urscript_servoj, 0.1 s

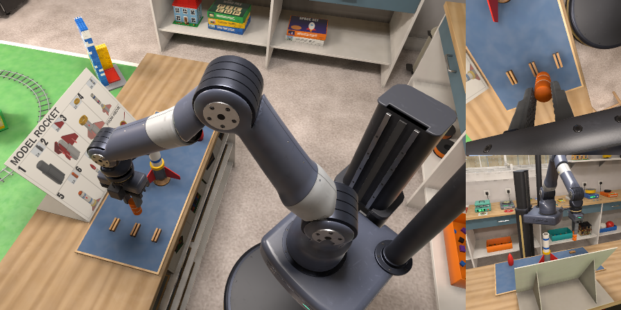R joints 55 42 80 0 58 -85, 343 -401 191, 1 0 -100, -49 87 0, 24. Torso joints 553. Base. Camera 445 115 970, -41 -46 -79, -75 67 0
servoj([0.9597, 0.7325, 1.3993, 0.0086, 1.0100, -1.4765])
rq_move(200)
set_torso([0.553])
set_base([0.000, 0.000, 0.0000])

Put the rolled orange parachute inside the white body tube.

servoj([1.0486, 0.6878, 1.3331, 0.0043, 1.1234, -1.5629])
rq_move(208)
set_base([0.000, 0.000, 0.0001])
